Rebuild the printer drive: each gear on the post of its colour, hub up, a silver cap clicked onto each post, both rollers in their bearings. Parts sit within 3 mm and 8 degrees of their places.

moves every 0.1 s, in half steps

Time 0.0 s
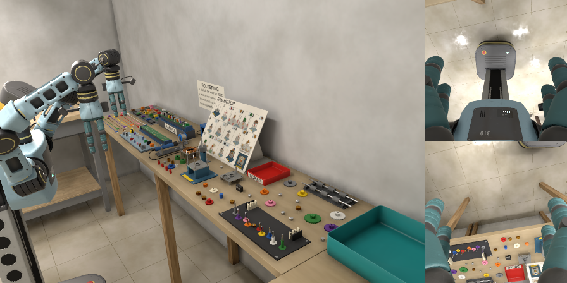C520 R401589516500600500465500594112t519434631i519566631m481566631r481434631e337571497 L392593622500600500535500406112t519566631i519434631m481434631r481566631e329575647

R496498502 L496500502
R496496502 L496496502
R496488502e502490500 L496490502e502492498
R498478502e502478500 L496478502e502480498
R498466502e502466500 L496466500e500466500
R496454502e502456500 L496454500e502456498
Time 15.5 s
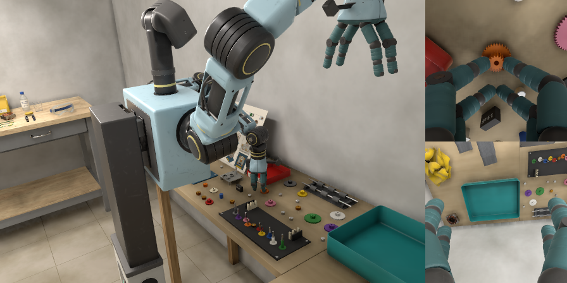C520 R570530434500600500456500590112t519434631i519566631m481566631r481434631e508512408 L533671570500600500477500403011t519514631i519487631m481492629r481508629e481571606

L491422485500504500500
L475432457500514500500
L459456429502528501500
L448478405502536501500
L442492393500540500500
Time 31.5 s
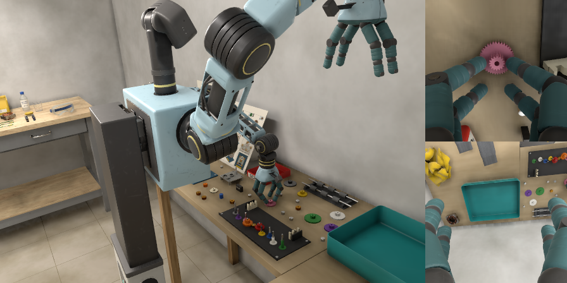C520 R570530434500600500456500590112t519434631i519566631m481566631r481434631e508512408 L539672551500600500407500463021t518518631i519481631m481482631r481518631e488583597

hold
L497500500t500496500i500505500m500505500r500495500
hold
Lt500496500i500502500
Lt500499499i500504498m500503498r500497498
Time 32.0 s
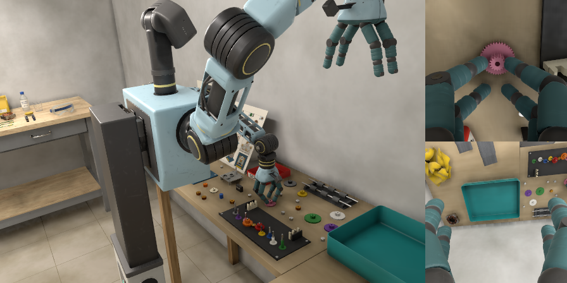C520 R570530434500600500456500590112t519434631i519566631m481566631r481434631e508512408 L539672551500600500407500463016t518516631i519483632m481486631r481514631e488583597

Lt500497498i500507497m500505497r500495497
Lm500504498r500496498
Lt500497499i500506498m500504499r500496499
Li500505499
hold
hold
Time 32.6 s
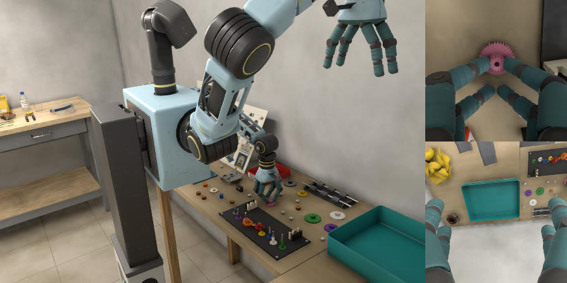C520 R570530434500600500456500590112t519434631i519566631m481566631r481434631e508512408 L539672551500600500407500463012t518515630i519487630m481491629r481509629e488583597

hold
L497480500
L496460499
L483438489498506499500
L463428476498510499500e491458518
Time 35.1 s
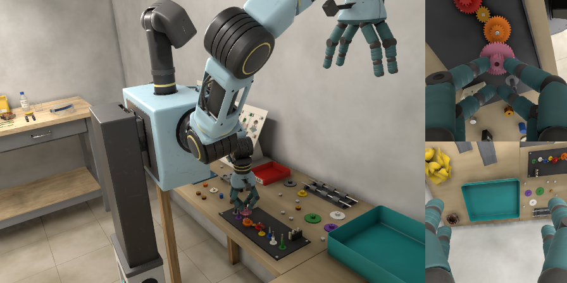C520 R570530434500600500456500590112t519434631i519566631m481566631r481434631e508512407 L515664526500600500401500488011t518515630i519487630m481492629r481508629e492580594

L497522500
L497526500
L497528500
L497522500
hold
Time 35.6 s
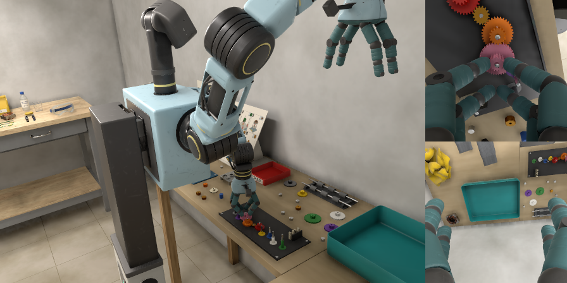C520 R570530434500600500456500590112t519434631i519566631m481566631r481434631e508512407 L515669526500600500401500488011t518515630i519487630m481492629r481508629e492583593

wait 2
Lt500498500i500504499
Lt500499500i500501500
Lt500501500i500499500m500499500r500501500
Lt500503500i500497500m500497500r500503500
hold
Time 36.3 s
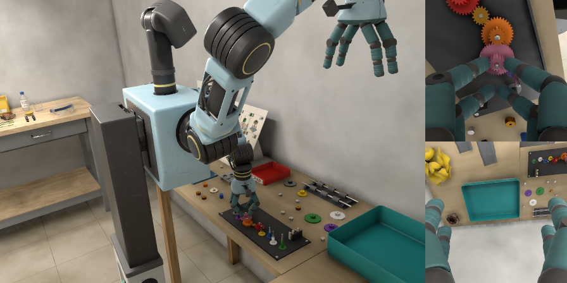C520 R570530434500600500456500590112t519434631i519566631m481566631r481434631e508512407 L515669526500600500401500488014t518516630i519486631m481491629r481509629e492583593

hold
L499496502
L499484502
L500468503i500498500m500497501r500503501
L513454510500496500500m500495501r500505501
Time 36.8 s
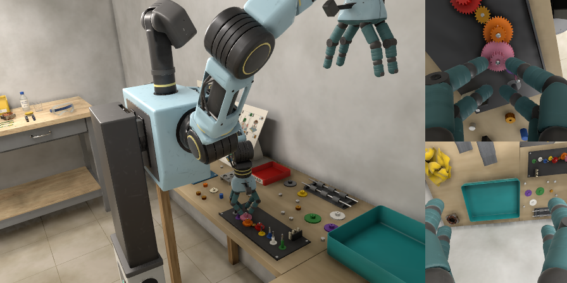C520 R570530434500600500456500590112t519434631i519566631m481566631r481434631e508512407 L515666526500600500401500488018t518518630i519483630m481488629r481512629e492582593

L530450524500492500500m500494502r500506502
L559462541500484500500t500501501i500499501
L582480557500478500500m500497501r500503501
L598492567500474500500m500498501
L604498572501472498500i500499500
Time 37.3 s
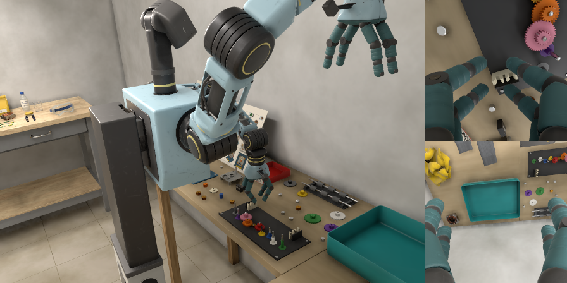C520 R570530434500600500456500590112t519434631i519566631m481566631r481434631e508512407 L530660536499600500403499475020t518519631i519482631m481482631r481517631e491578596

L605500573501472498500r500501500
L604500572501470498500m500499500
L604500572500470497500
L604500572500470497500
L605500573500472497500
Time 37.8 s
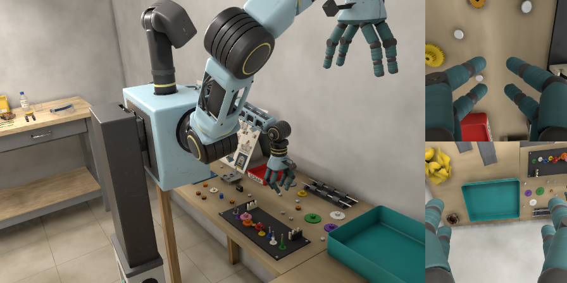C520 R570530434500600500456500590112t519434631i519566631m481566631r481434631e508512407 L552660551499600499411499455021t518519631i519481631m481481631r481518631e493579593

L604500572501472498500
L598506567501474498500
L585514557501476498500
L559526541502482497500
L531534522
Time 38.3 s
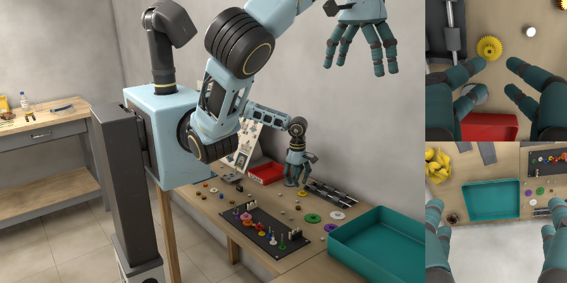C520 R570530434500600500456500590112t519434631i519566631m481566631r481434631e508512407 L570663563499600499419499441021t518519631i519481631m481481631r481518631e499583582

L511526511
L502516504
hold
hold
hold
hold
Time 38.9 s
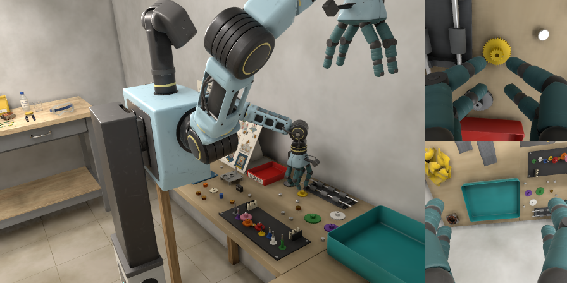C520 R570530434500600500456500590112t519434631i519566631m481566631r481434631e508512407 L571666563500600500420500440021t518519631i519481631m481481631r481518631e500585579

L496514499
L496528499
L496534499
L497532500
hold
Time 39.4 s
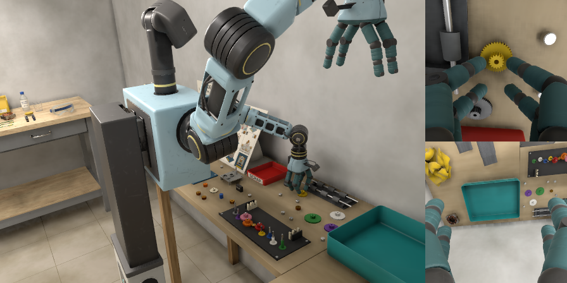C520 R570530434500600500456500590112t519434631i519566631m481566631r481434631e508512407 L571672563500600500420500440021t518519631i519481631m481481631r481518631e501588577

L497510500
hold
Lt500494500i500505500m500505500r500496500
hold
Li500505500m500505500r500496500
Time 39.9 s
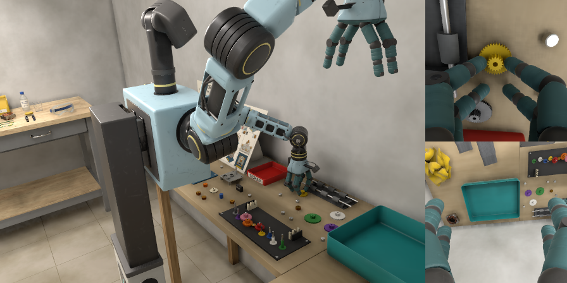C520 R570530434500600500456500590112t519434631i519566631m481566631r481434631e508512407 L571672563500600500420500440018t518516632i519482632m481485631r481515631e501589576

Lt500497498i500505498m500503498r500498499
Lt500495497i500508496m500505497r500496498
Li500508497m500504498
hold
Lm500501500
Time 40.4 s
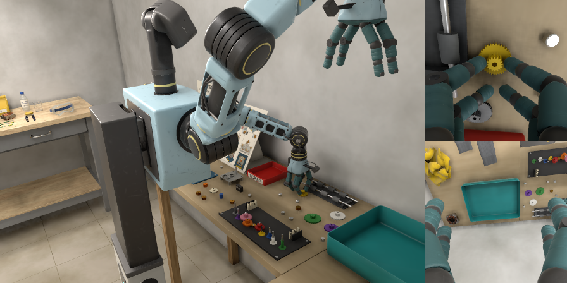C520 R570530434500600500456500590112t519434631i519566631m481566631r481434631e508512407 L571672563500600500420500440018t518516631i519481632m481490629r481511629e501589576

hold
hold
L497482500
L492464497
L476454479500498500500
L453456453500494500500
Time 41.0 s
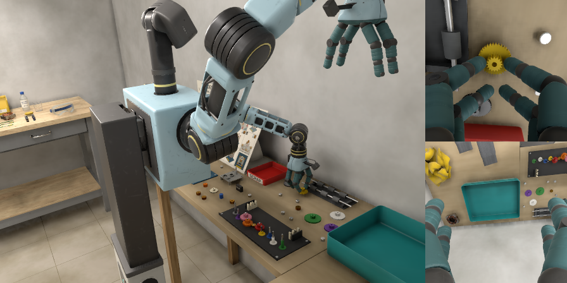C520 R570530434500600500456500590112t519434631i519566631m481566631r481434631e508512407 L570668562500600501420501440018t518516631i519481632m481490629r481511629e500586579

L431466430500490500500
L413476413499488502500
L405484404499488502500e486478530
L403486400499488502500e494478518
L403488400499488502500e499484507
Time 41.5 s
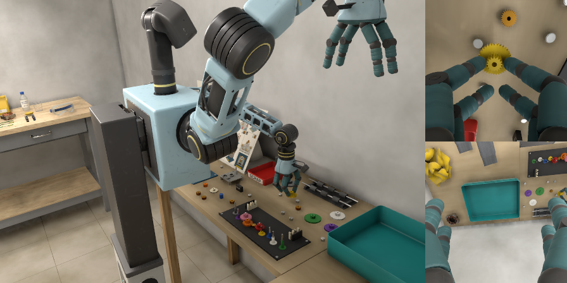C520 R570530434500600500456500590112t519434631i519566631m481566631r481434631e508512407 L554663545501600501425501434018t518516631i519481632m481490629r481511629e497581588

L403488400499486502500
L403488400499486502500
L403488400499486502500
L401488399499486502500
L403488400499488502500
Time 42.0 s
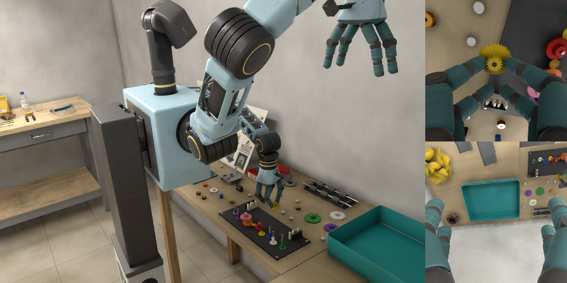C520 R570530434500600500456500590112t519434631i519566631m481566631r481434631e508512408 L535661524501600501432501427018t518516631i519481632m481490629r481511629e498579586

L406488403497488500500
L414490412499488502500
L431498430499490502500
L450508453
L471510475
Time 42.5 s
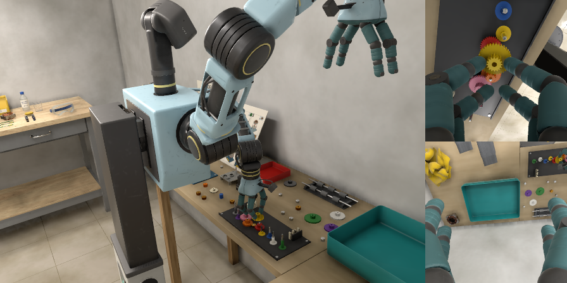C520 R570530433500600500456500590112t519434631i519566631m481566631r481434631e508512408 L519660507500600500438501422018t518516631i519481632m481490629r481511629e502582578

hold
hold
hold
hold
L510500490
L521502483
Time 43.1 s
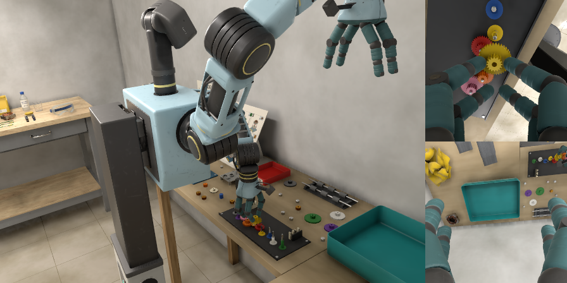C520 R570530434500600500456500590112t519434631i519566631m481566631r481434631e508512408 L518661506500600500438500422018t518516631i519481632m481490629r481511629e502583577

L523504480
L519506482
L510508490
L504510495
L500512500
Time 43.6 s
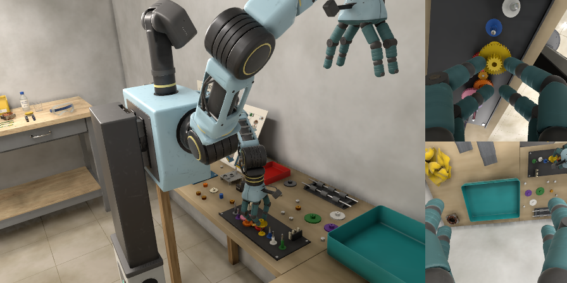C520 R570530434500600500456500590112t519434631i519566631m481566631r481434631e508512408 L522662502500600500438500422018t518516631i519481632m481490629r481511629e504584573

L499514502
L499518502
L497522500
L497526500
L497528500
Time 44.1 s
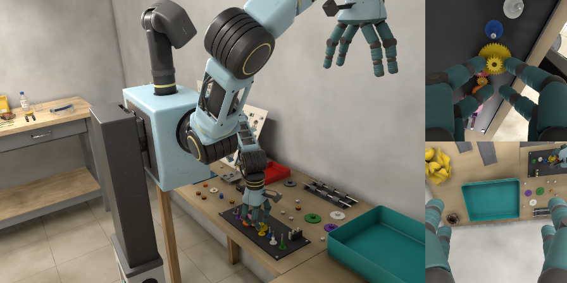C520 R570530434500600500456500590112t519434631i519566631m481566631r481434631e508512408 L522666502500600500438500422018t518516631i519481632m481490629r481511629e503586572

L499520502
hold
L497504500
hold
hold
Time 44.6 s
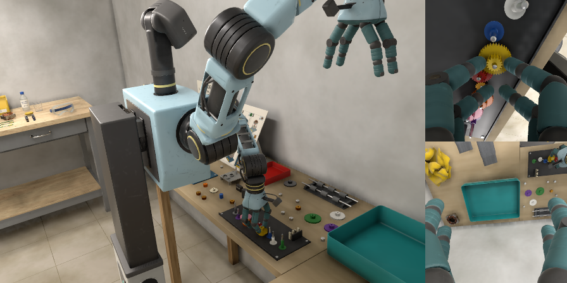C520 R570530434500600500456500590112t519434631i519566631m481566631r481434631e508512408 L522669503500600500438500422018t518516631i519481632m481490629r481511629e503587571

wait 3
Lt500497499i500506498m500498501r500502501
Lt500501500i500503499m500494502r500505502
Lt500503500i500500499m500492502r500507502
Lm500493501r500506501
hold
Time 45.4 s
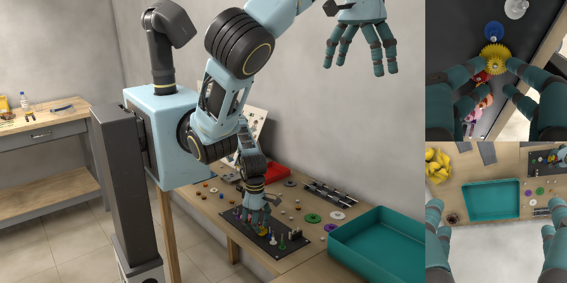C520 R570530434500600500456500590112t519434631i519566631m481566631r481434631e508512408 L522669503500600500438500422020t518518631i519482631m481485631r481516631e503587571

L497496500
L497480500
L499458502m500501500r500499500
L499426502m500500501r500500501
L498400503
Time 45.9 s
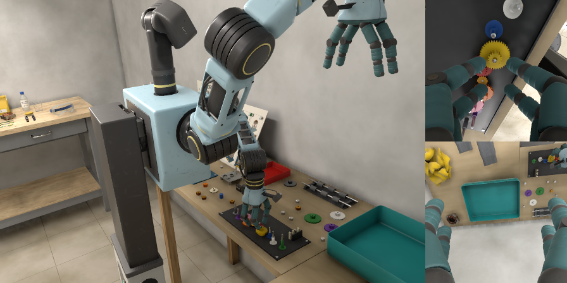C520 R570530434500600500456500590112t519434631i519566631m481566631r481434631e508512408 L522663502500600500438500422021t518519631i519481631m481482631r481518631e503584573

L494380511m500499500r500501500
L491374521500496500500
L487394538500484500500
L484422556500472500500
L479454572502460501500
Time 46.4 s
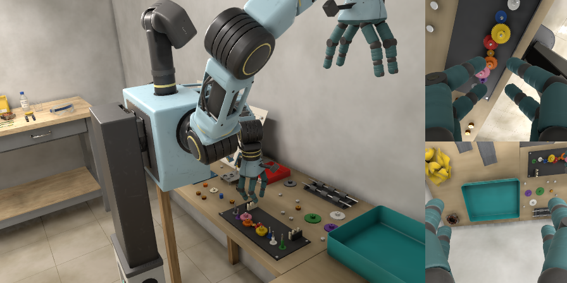C520 R570530434500600500456500590112t519434631i519566631m481566631r481434631e508512408 L521641507501600499443500418021t518519631i519481631m481481631r481519631e502573581

L476476585502454501500
L474490594502450501500
L473496599500450500500
L472498600500450500500
L472500600500450500500
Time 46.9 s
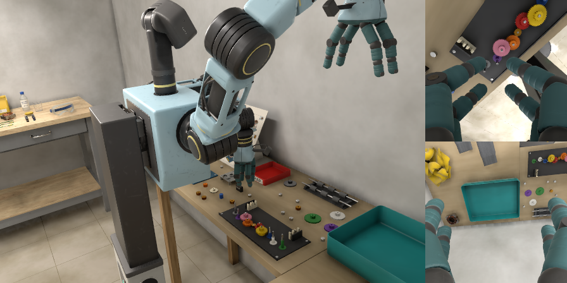C520 R570530434500600500456500590112t519434631i519566631m481566631r481434631e508512408 L516638526501600499474500404021t518519631i519481631m481481631r481519631e490571598

L472500600502450501500
L473500601502450501500
L473500601502450501500
L472500600502450501500
L472500600502450501500
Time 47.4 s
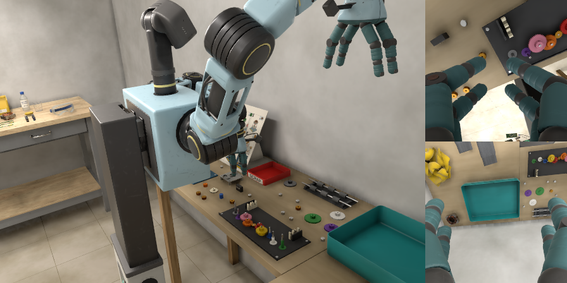C520 R570530434500600500456500590112t519434631i519566631m481566631r481434631e508512408 L512638545501600500506500400021t518519631i519481631m481481631r481519631e471570612

L472500600502450501500
L470500599500450500500
L469500598500450500500
L464500597502452501500
L461500594502452501500
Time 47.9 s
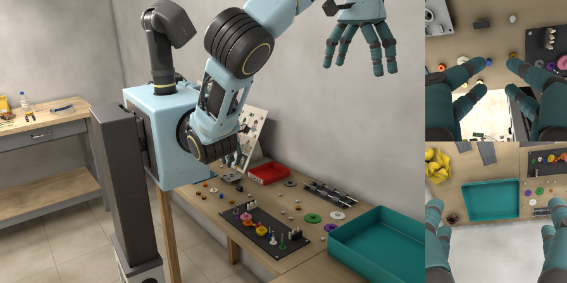C520 R570530434500600500456500590112t519434631i519566631m481566631r481434631e509512408 L505638568501600499544499410021t518519631i519481631m481481631r481519631e449570618

L457500591502452501500
L455500586502450501500
L450500586502450501500
L447500583502450501500
L444500581500450500500
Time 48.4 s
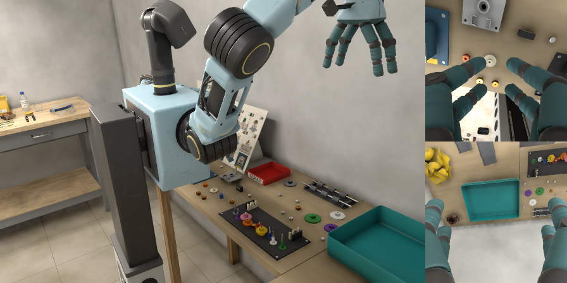C520 R570530434500600500456500590112t519434631i519566631m481566631r481434631e509512408 L496638586500600499573499431021t518519631i519481631m481481631r481519631e427570618

L441500578500450500500
L436498577502450501500
L433498575502452501500
L430500572502452501500e418500458
L427500570502452501500e418504453
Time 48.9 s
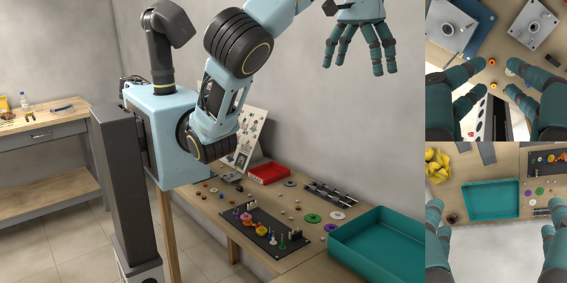C520 R570530434500600500456500590112t519434631i519566631m481566631r481434631e509512408 L485638601500600499591499458021t518519631i519481631m481481631r481519631e408569611

L424500567502450501500
L424500567500450500500
L422500566500450500500
L421500568502452501500
L421498568502452501500
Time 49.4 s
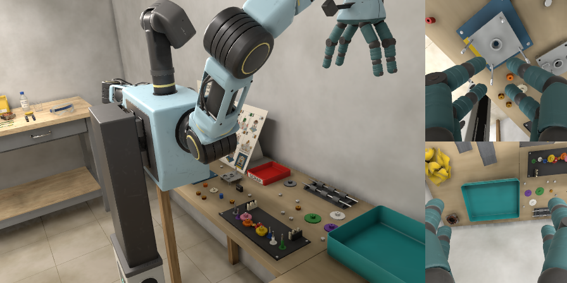C520 R570530434500600500456500590112t519434631i519566631m481566631r481434631e509512408 L468638617501600499600499496021t518519631i519481631m481481631r481519631e394570601

L421500568502450501500e459502458
L423498569502450501500e466506463
L424500567502450501500e472506468
L425502566500452500500e478506473
L428506563500452500500
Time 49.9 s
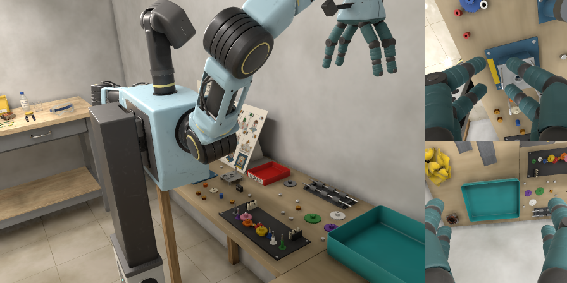C520 R570530434500600500456500590112t519434631i519566631m481566631r481434631e509512408 L452638631501600500595499531021t518519631i519481631m481481631r481519631e387570593

L435514556502452501500
L442524548502454501500
L452538541502462501500
L460550535502474501500
L469564526e507510508
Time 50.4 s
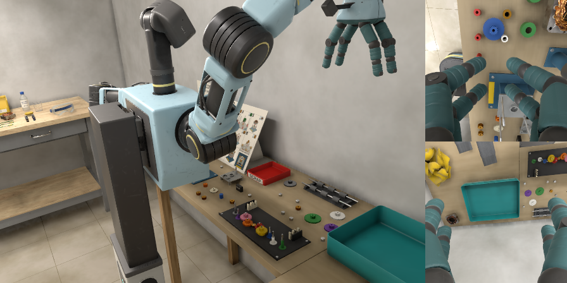C520 R570530434500600500456500590112t519434631i519566631m481566631r481434631e509512408 L441643641501600499582500557021t518519631i519481631m481481631r481519631e386570592

L478574518
L487582510
L493584502
L497576500
L498562499
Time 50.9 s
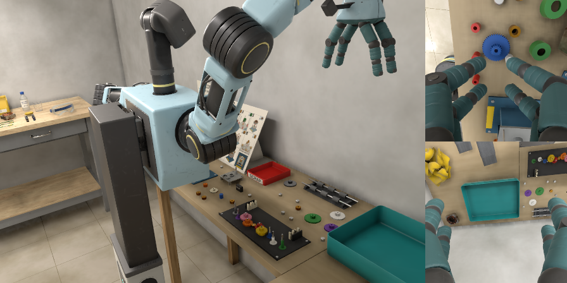C520 R570530434500600500456500590112t519434631i519566631m481566631r481434631e509512408 L438661644500600500580500560021t518519631i519481631m481481631r481519631e389572596

L500540497
hold
hold
hold
L498498499
hold
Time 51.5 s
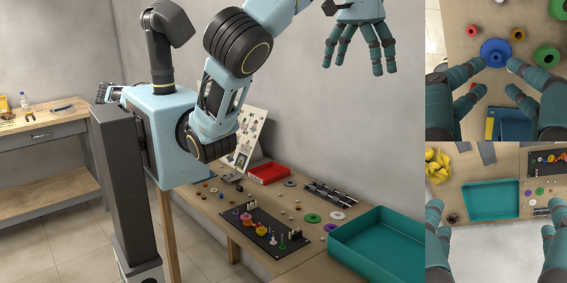C520 R570530434500600500456500590112t519434631i519566631m481566631r481434631e509512408 L438666644500600500580500559021t518519631i519481631m481481631r481519631e391572598

L500506497e502506501
L501520496e505510504
L501530496
L501534496
L500526497
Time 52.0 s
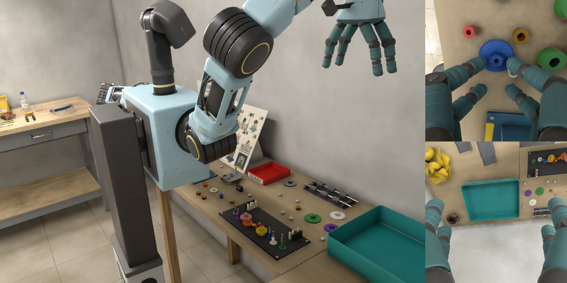C520 R570530434500600500456500590112t519434631i519566631m481566631r481434631e509512408 L438670644500600500580500560021t518519631i519481631m481481631r481519631e392573599

hold
hold
hold
Lt500496500i500504500m500505500r500495500
hold
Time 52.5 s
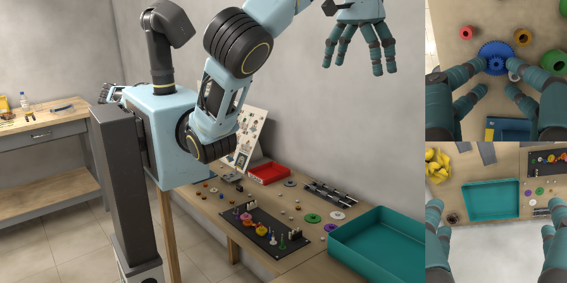C520 R570530434500600500456500590112t519434631i519566631m481566631r481434631e509512408 L438672644500600500580500559018t518517631i519483631m481483631r481517631e393573600

Lt500496500m500505500
Lt501500500i500501500m500501500r500499500
Lt500496499i500506498m500506498r500494498
Lm500506498r500494498
Lt500496499
